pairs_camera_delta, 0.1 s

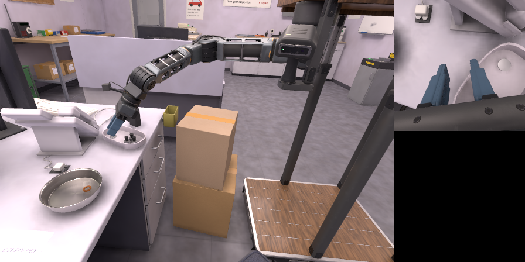R -316 -6 739, -58 79 20, -34 -46 82, 34. Camera 452, 4 -88 -48

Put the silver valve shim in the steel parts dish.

position x=+0 y=-26 z=+49 rotation rx=-0.1 ry=+2.2 rz=+1.2
